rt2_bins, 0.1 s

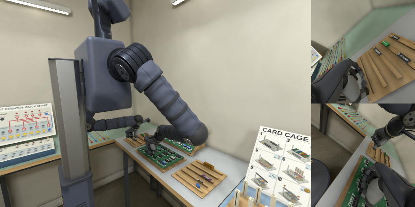R 319 37 13, 0 1 -100, 2 100 1, 0, tips 18 39 102, 20 52 103, 7 43 70, -10 40 62, -21 39 55. L 314 261 28, 0 0 -100, 2 -100 0, 5, tips 18 -32 107, 18 -60 108, 7 -44 64, -9 -41 57, -21 -41 52. Base. Camera -169 -650 506, 60 78 -18, 79 -61 0

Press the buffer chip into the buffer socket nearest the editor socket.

0 128 128 134 128 128 128 243 128 127 128 128 130 128 128 128 128 128 128 128 128 128 128 128 128 128 128 128 128 255 128 128 128 128 128 128 128 128 128 128 128 128 128 128 128 128 128 128
